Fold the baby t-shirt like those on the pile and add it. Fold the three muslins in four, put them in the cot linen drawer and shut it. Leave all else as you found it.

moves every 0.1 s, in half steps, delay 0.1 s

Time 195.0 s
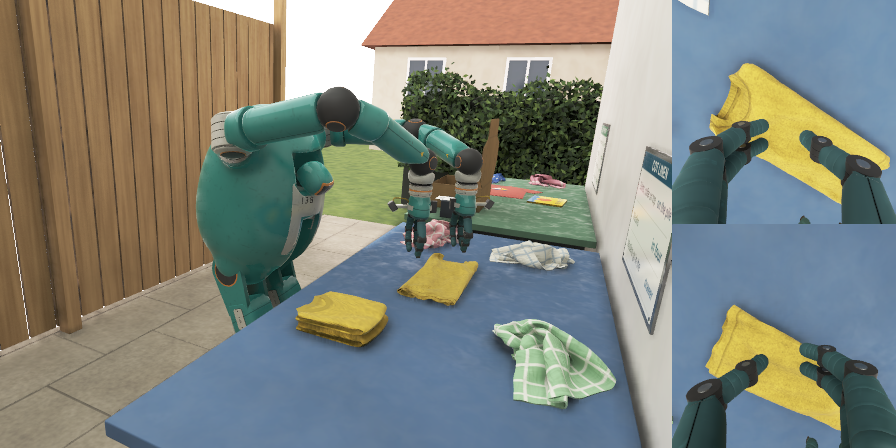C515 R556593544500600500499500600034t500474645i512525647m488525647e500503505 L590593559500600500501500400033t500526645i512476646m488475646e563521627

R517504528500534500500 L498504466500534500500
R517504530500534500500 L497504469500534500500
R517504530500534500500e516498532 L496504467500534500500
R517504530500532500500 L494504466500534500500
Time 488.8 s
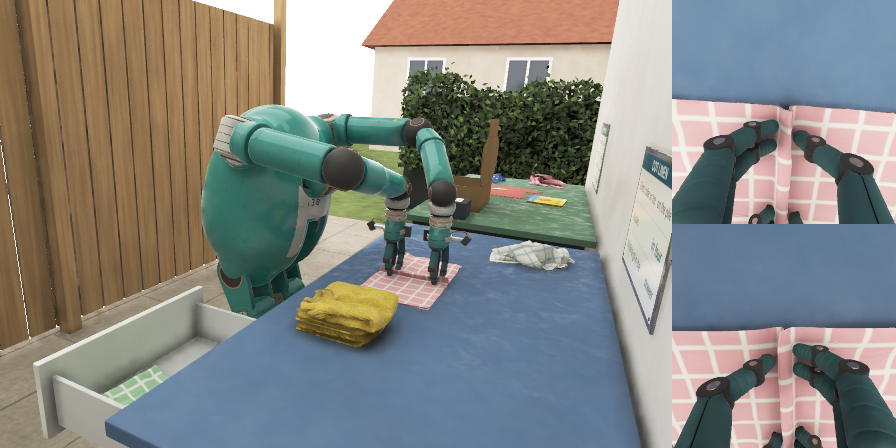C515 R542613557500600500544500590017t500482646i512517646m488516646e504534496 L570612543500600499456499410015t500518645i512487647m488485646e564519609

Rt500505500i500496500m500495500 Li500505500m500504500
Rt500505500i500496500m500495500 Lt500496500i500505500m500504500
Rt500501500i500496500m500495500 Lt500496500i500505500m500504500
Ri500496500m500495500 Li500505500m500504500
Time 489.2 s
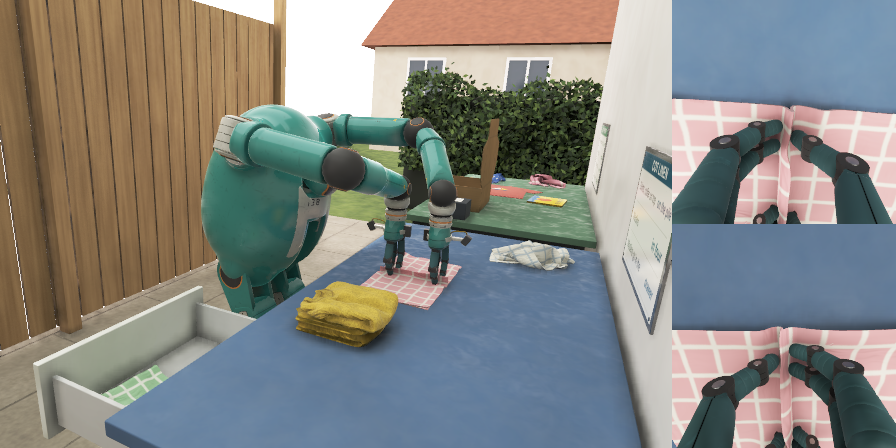C515 R542613557500600499544501590008t500487646i512512646m488511647e504534496 L570612543500600499456499410007t500514645i512491647m488490646e564519609

Rt500499500i500495500m500495500 Lt500496500i500506499m500504500
Ri500495500m500495500 Lt500496500m500504500
Ri500495500m500495500 Lt500495500i500503500m500505500
Ri500495500m500494500 Lt500501500i500501500m500505500
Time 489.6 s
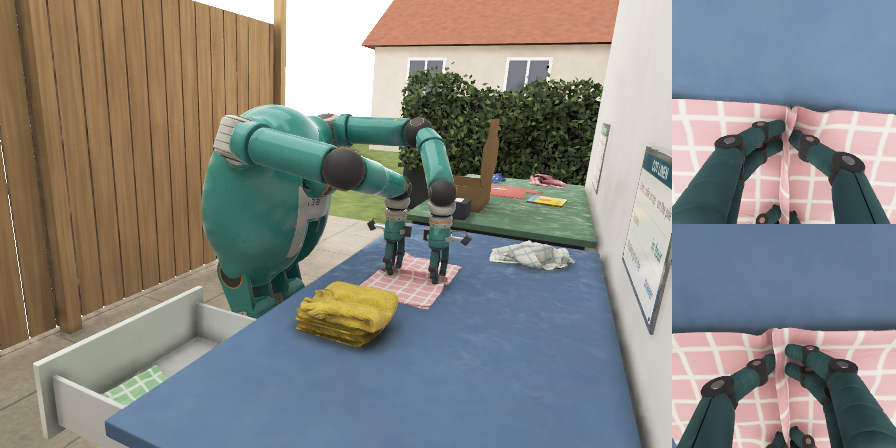C515 R542613557500600500544500590005t500485646i512508647m488506647e504534496 L570612543500600499456499410002t500513646i512493647m488493647e564519609

R499506498i500495500m500494500 Lt500501500m500506500
R499502498i500494500 L499502503t500497499i500503499m500502499
R499494498i500494499m500499499 L498494501t500487495i500509496m500508496
R497482499t500508497i500495497m500494497 L500480500t500478490i500516492m500513492
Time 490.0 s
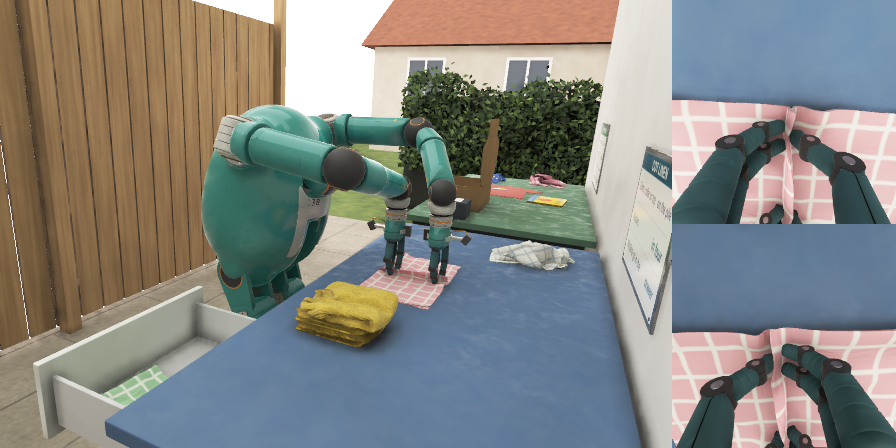C515 R542612557500600500544500590002t500484646i512503647m488503647e504533496 L570612543500600500456500410000t500512646i512495647m488496647e564519609

R497468499t500518493i500489494m500487494 L500466500t500475486i500519489m500518490
R500458500t500525488i500484491m500481490 L500456500
R500454500t500525487i500483490m500480489 L500454500m500517491
R498448501 L500448500t500476487i500520490
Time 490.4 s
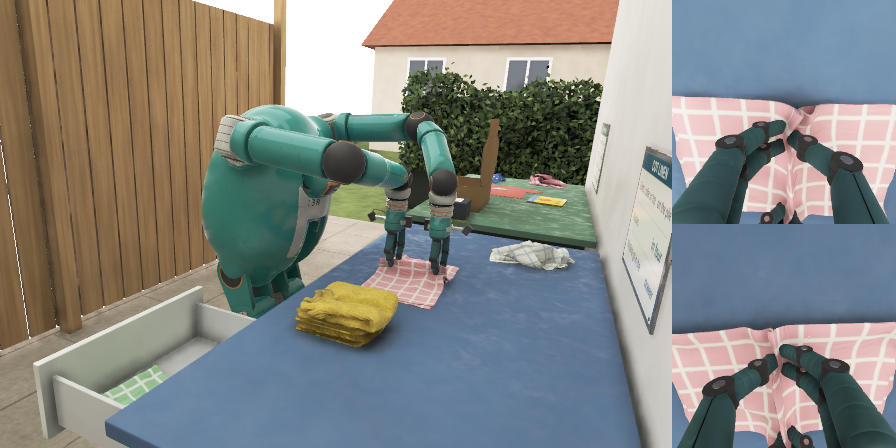C515 R542603557500600500544500590000t500487646i512503646m488503647e504528495 L570603543500600500456500410000t500511645i512494647m488497646e564513611

R498440501 L500442500
R498432501 L500432500
R498432501 L498432501
R498444501 L500442500
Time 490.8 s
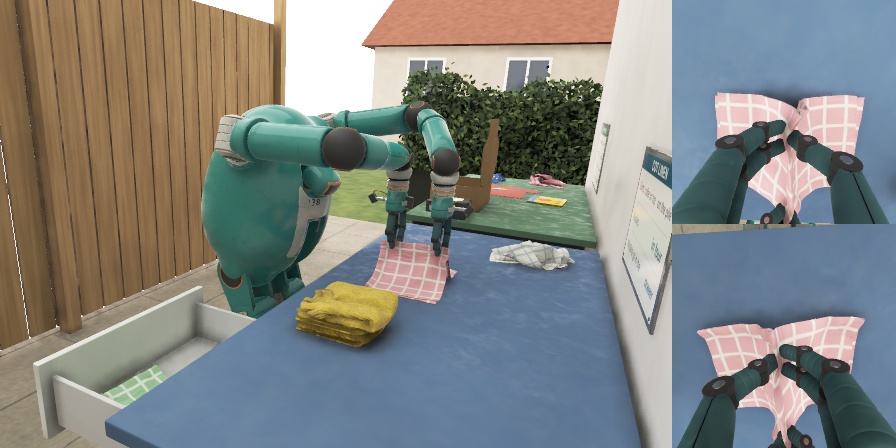C515 R542591557500600500544500590000t500487646i512503646m488503647e503523494 L570590543500600500456500410000t500511645i512494647m488497646e564507613

R501458502 L500458500
R500478500 L500480500
hold
hold
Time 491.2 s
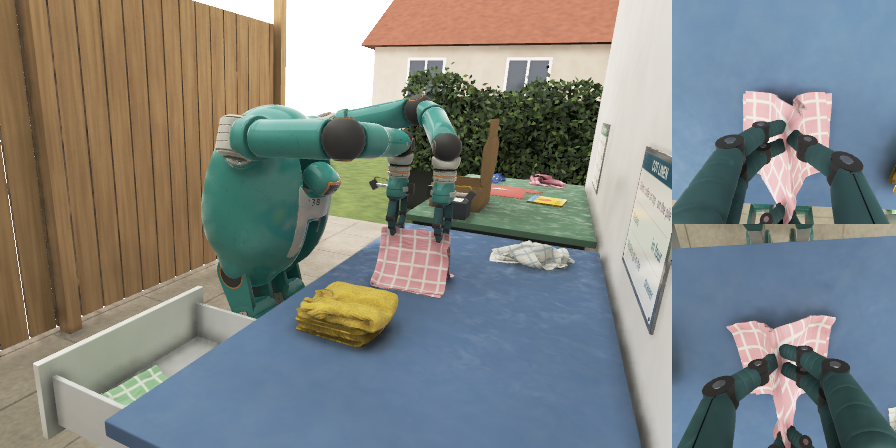C515 R542583557500600500544500590000t500487646i512503646m488503647e503517494 L570583543500600500456500410000t500511645i512494647m488497646e563502614

hold
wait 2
R500484500e498484501 L500484500
R500466500 L500468500
R498458501 L500458500
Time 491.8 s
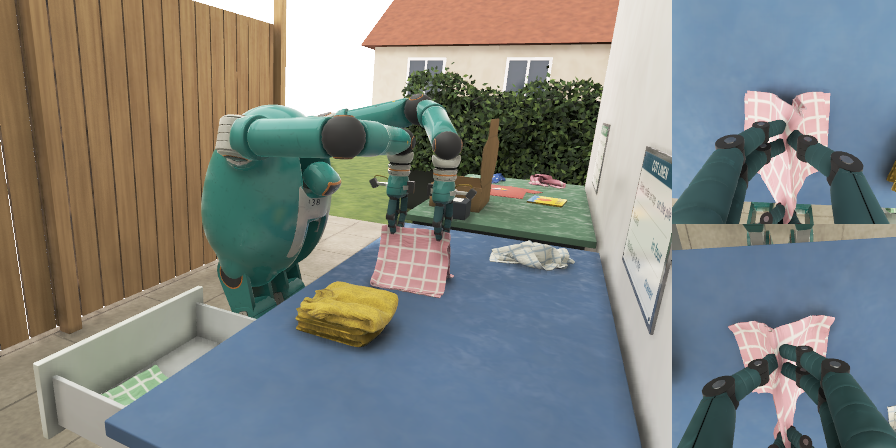C515 R542579557500600500544500590000t500487646i512503646m488503647e503514494 L570579543500600500456500410000t500511645i512494647m488497646e563500615

R498462501 L501464502
R499460494500490500500 L505460504500488500500
R497458486500478500500 L507458510500476500500e494468510
R494458485501472502500 L506458512500472500500
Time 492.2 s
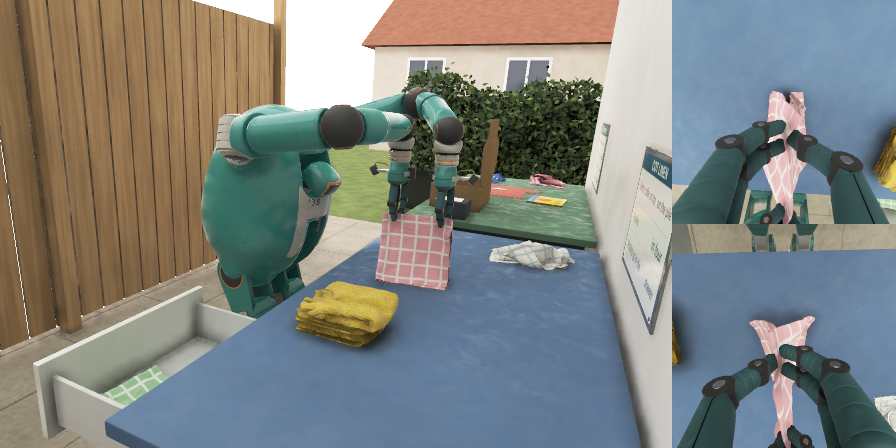C515 R542570555500600500537500593000t500487646i512503646m488503647e501510493 L571570544500600500464500407000t500511645i512494647m488497646e562495617

R494460485501470502500 L506460512500472500500
R497472481500470500500 L506472512500470500500
R499490480500470500500 L506490512500468500500
R500498478500468500500 L505498513500468500500
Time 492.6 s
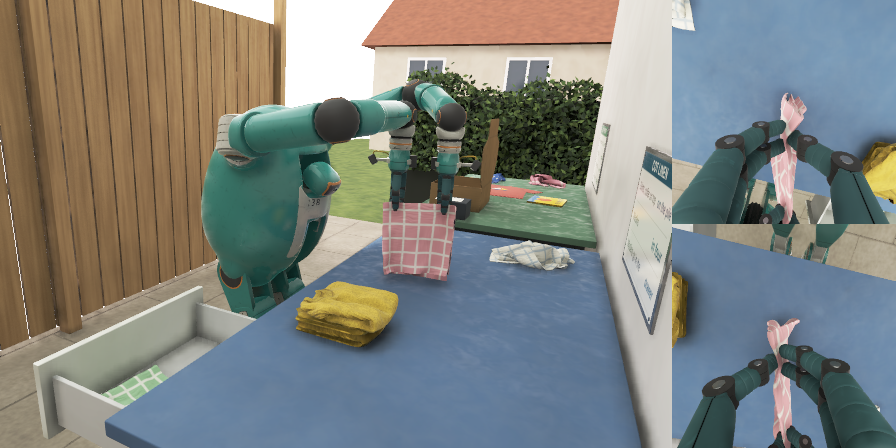C515 R541564552500600500518500598000t500487646i512503646m488503647e499508491 L572564547500600500483500402000t500511645i512494647m488497646e561491619

R502498477500468500500e489496488 L505496513498468501500
R501496479500468500500 L505496513498468501500
R502496481500468500500 L503498514500468500500
R502496479500468500500 L502496513499468498500
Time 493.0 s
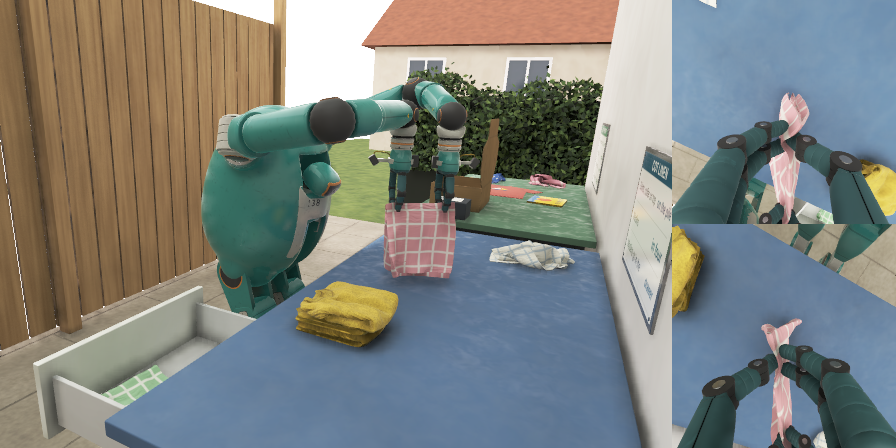C515 R542564547500600500493500600000t500487646i512502646m488503647e497508488 L572563550499600500507500400000t500509645i512497646m488497646e562489622

R504498478498468501500 L502496513499468498500
R505498479498470501500 L500496513500468500500
R507498478500470500500 L500498513500468500500
R507496478500468500500 L499498512500468500500
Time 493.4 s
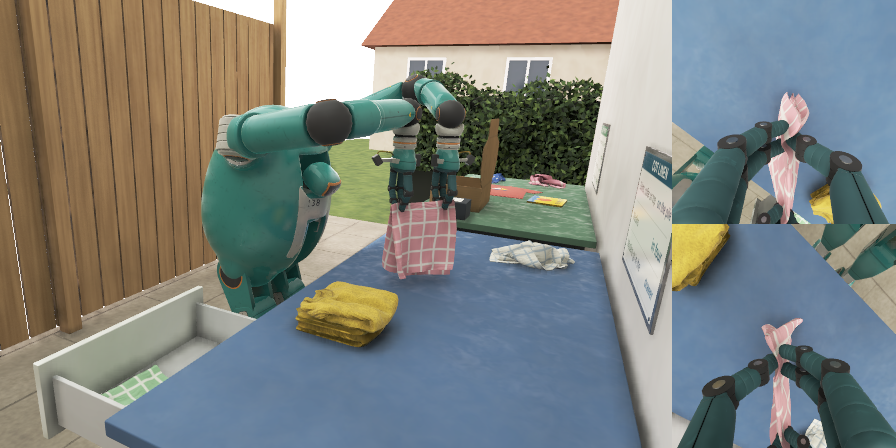C515 R543563542500600500466500594000t500487645i512502646m488502647e495509486 L572562553500600500534500406000t500509645i512497646m488497646e561486625

R507496478500468500500 L497496511500468500500e493484508
R510496479500468500500 L496496513500468500500
R512498480498468501500 L495496512500468500500
R512500480498470501500 L495500512500468500500
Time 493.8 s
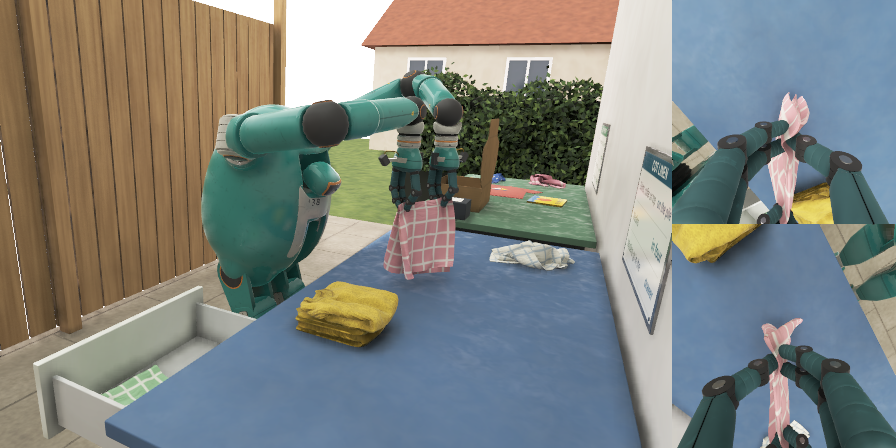C515 R545562538500600500444500583000t500487645i512502646m488502647e494510485 L571561555500600500556500417000t500509645i512497646m488497646e560483626

R512498480500470500500 L494498510500468500500
R512496480500468500500 L491496509500468500500
R513496482500468500500 L491496509500468500500
R515496486500470500500 L491496509500468500500
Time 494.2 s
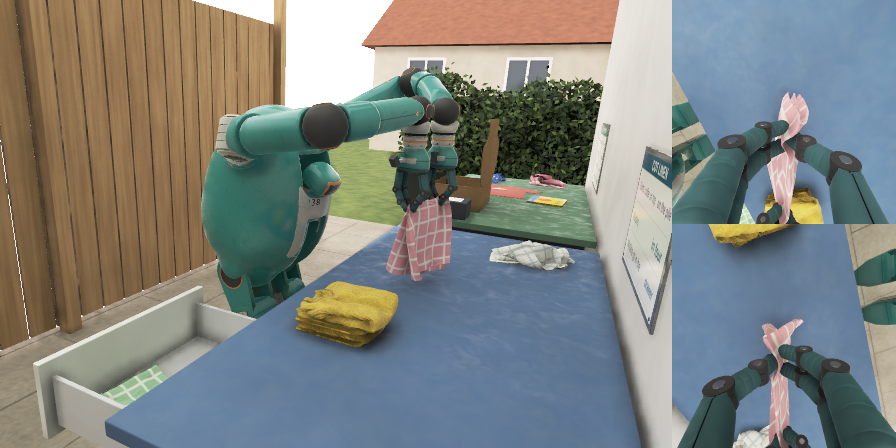C515 R548561534500600500426500567000t500487645i512502646m488502647e493511484 L569560557500600500574500433000t500509645i512497646m488497646e559481628

R515496486500470500500 L490498507500470500500
R512498487499476498500 L491500505500476500500
R509500491499482498500e500494500 L491500505500480500500
R508500494500484500500 L493500504500482500500
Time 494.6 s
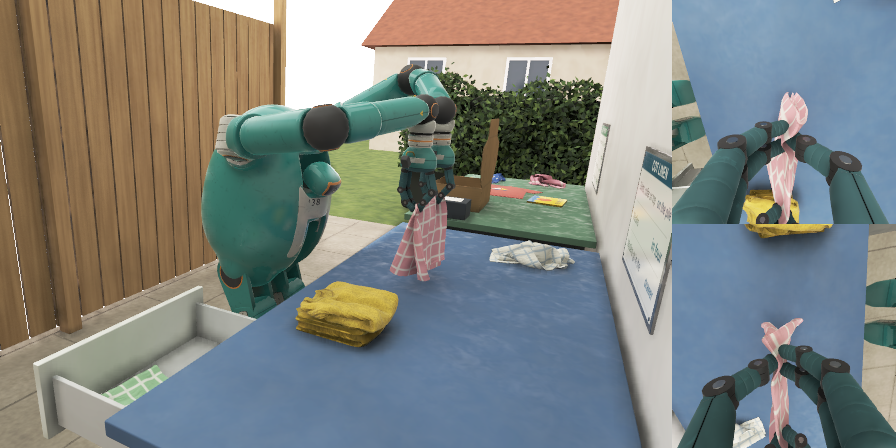C515 R551561532500600500415500553000t500487645i512502646m488502647e494511484 L567560558500600500585500447000t500509645i512497646m488497646e558479628

R506500495500484500500 L494500505500486500500e494490501
L497500504500492500500e494490501
R502500499 L498500501
hold
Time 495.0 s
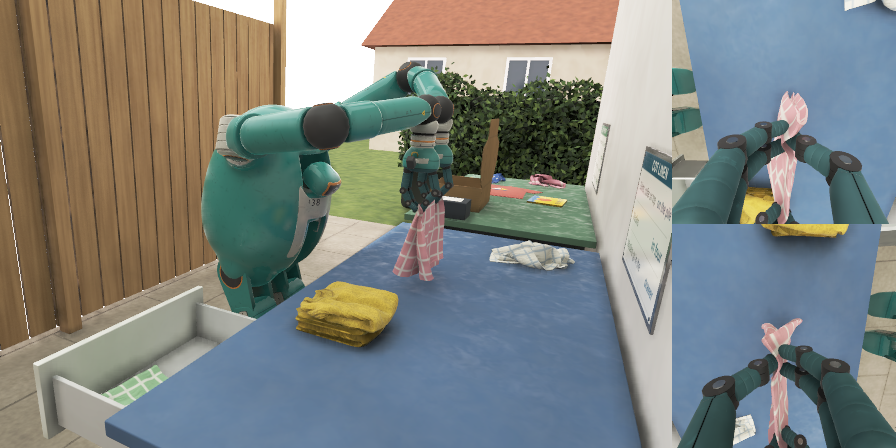C515 R552561531500600500411500545000t500487645i512502646m488502647e494511485 L566560559500600500589500455000t500509645i512497646m488497646e557477629

hold
hold
B496499500
R499500498 B487498500
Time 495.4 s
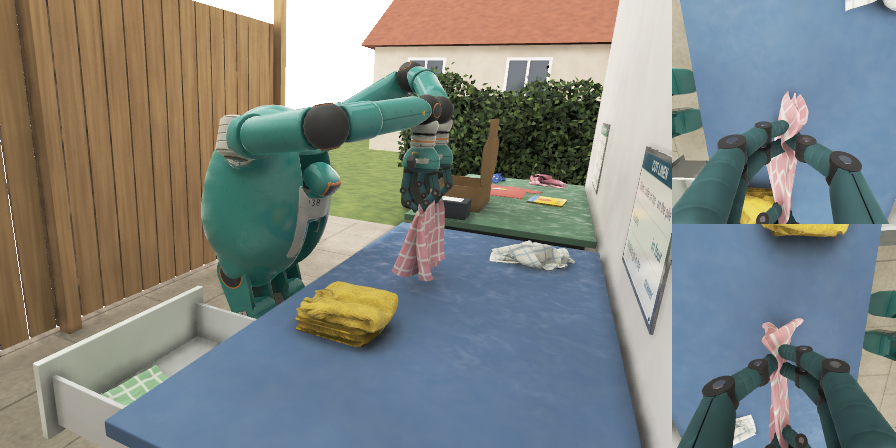C515 R552561531500600500411500545000t500487645i512502646m488502647e494511485 L566560559500600500589500455000t500509645i512497646m488497646e557477629

B475496500
B463494500
B453492500
B445490499
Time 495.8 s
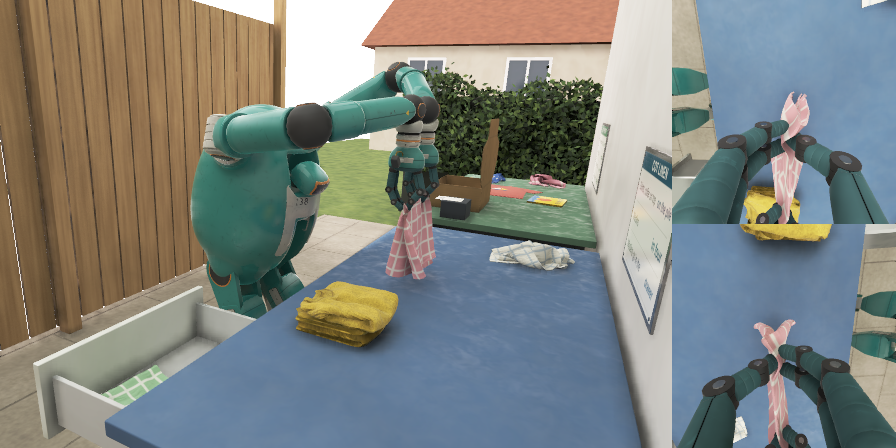C515 R537561536500600500411500545000t500487645i512502646m488502647e479511489 L551560563500600500589500454000t500509645i512497646m488497646e542477633

B441489499
B438489499
B437489500
B439490500
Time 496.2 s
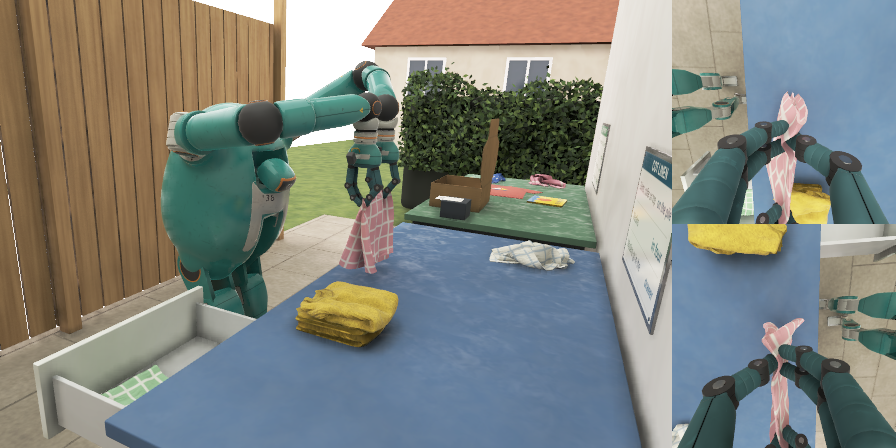C515 R511561543500600500411500546000t500487645i512502646m488502647e453511497 L525560571500600500589500454000t500509645i512497646m488497646e516477641

B443490500
B449491499
B458492499
B468494500
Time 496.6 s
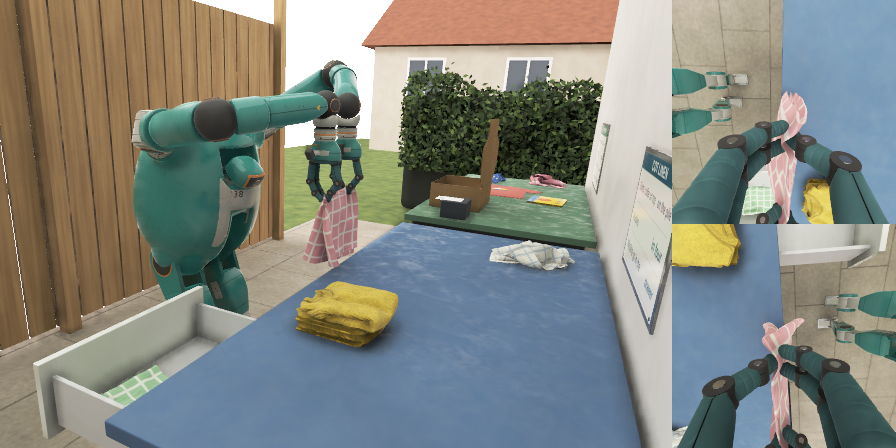C515 R490560550501600500411500546000t500487645i512502646m488502647e435511503 L504560577500600500589500454000t500509645i512497646m488497646e498477647

B479497500
B491499500
B498498500
B501496500
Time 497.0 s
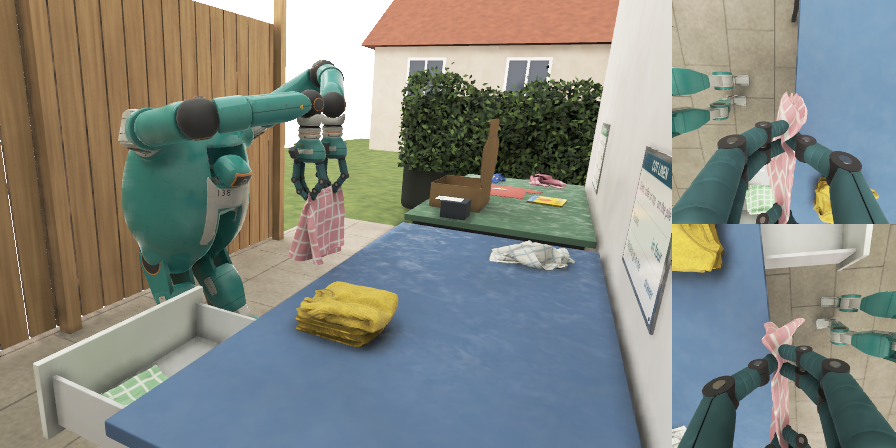C515 R482560552501600500411500546000t500487645i512502646m488502647e425511506 L497560580500600500589500454000t500509645i512497646m488497646e488477650

B500493500
B499489500
B498485500
B498482500
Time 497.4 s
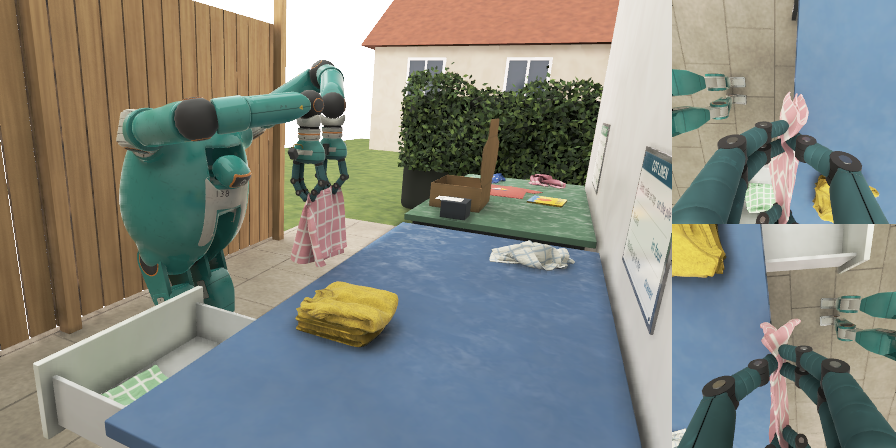C515 R481560548500600500411500546000t500487645i512502646m488502647e422511502 L495560576500600500589500454000t500509645i512497646m488497646e486477646

B498480500
B498477500
B497474500
B497471499
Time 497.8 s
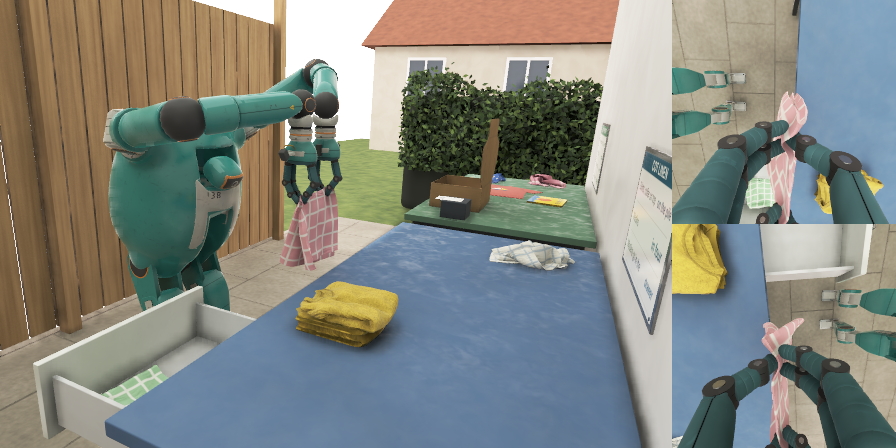C515 R476561541500600500411500546000t500487645i512502646m488502647e419511496 L490560568500600500589500454000t500509645i512497646m488497646e482477640

B497469499
B498468500
B498466500
B497464500
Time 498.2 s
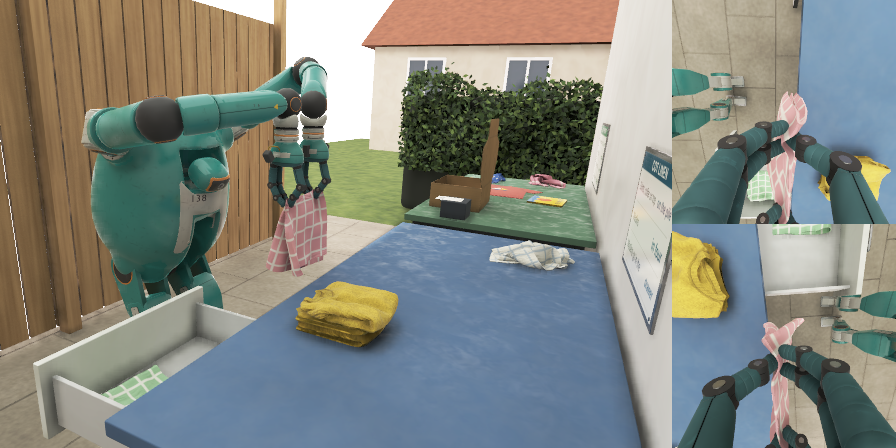C515 R468561527500600500411500546000t500487645i512502646m488502647e409511481 L482560555500600500589500454000t500509645i512497646m488497646e473477625

B496463500
B497462500
B497462499
B497462499
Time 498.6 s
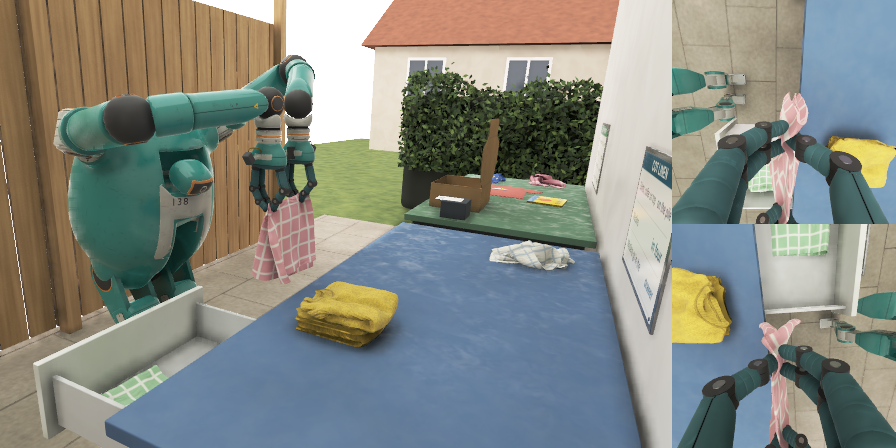C515 R459560515500600500411500546000t500487645i512502646m488502647e402511471 L474560542500600500589500454000t500509645i512497646m488497646e466477614

B497462500
B497462500
B497463500
B497463499
